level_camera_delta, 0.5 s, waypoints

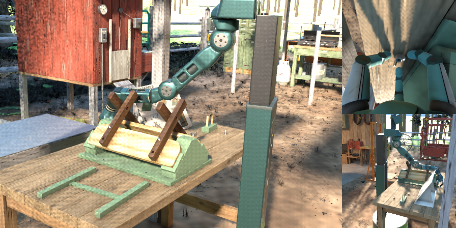R -306 638 1959, -7 98 -18, 63 -9 -77, 45, tips 0 -30 152, 27 16 152, -27 16 153. Base. Camera 641, 1 25 97, 100 -4 0

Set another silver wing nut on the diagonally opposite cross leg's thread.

R500502500500499500479t500512500i490494500m511494500 B500500500
